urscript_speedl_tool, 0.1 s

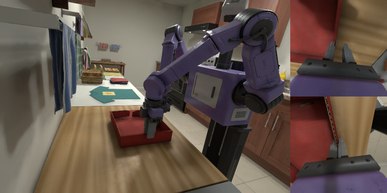R 110 370 737, 0 100 1, 94 0 35, 6. L 51 325 549, -1 100 1, 36 1 -93, 27. Base. Camera 393, 3 30 95, 99 -11 0

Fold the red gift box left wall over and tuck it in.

speedl(in_tool([0.000, 0.000, 0.000, 0.00, 0.00, 0.00]), a=5) # right
rq_move(255) # right
speedl(in_tool([0.000, 0.000, 0.000, 0.00, 0.00, 0.00]), a=5) # left
rq_move(181) # left
set_base([0.000, 0.000, 0.00])
